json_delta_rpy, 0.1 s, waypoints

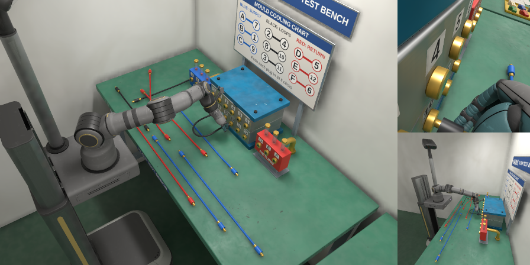R 622 -56 60, 44 11 -89, -18 -96 -20, 11, tips 12 28 104, 14 52 105, 4 51 105. Base. Camera -90 -946 1190, 37 59 -72, 84 -54 0

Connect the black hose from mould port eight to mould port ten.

{"arm": {"position": {"x": 9.3, "y": 1.3, "z": -0.3}, "rotation": {"roll": 0.0, "pitch": -0.4, "yaw": 0.0}, "grip": 0.00, "thumb": {"thumb_x": 7.8, "thumb_y": 24.8, "thumb_z": -10.9}, "index": {"index_x": 2.2, "index_y": -19.3, "index_z": -7.7}, "middle": {"middle_x": 0.6, "middle_y": -9.1, "middle_z": -4.0}}, "base": {"forward": -0.1, "left": 0.0, "turn_left": 0.0}}
